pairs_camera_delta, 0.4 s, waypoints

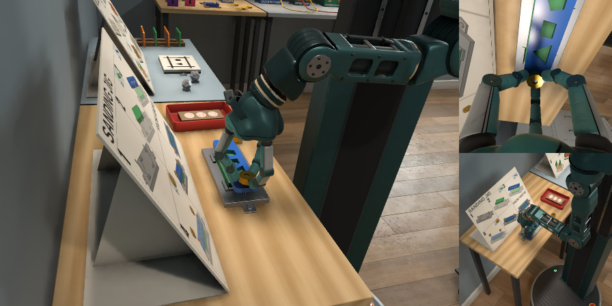R 34 42 674, -9 86 51, 100 8 3, 24, tips 0 -22 151, 17 10 151, -17 10 150. Base. Camera 432, 9 -86 -51

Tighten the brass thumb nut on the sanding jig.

position x=+0 y=+0 z=+0 rotation rx=-1.4 ry=+11.7 rz=+7.2 grip=-12 thumb thumb_x=+0 thumb_y=+30 thumb_z=-19 index index_x=-36 index_y=-21 index_z=-30 middle middle_x=+35 middle_y=-20 middle_z=-28 | base forward=+0 left=+0 turn_left=+0.0
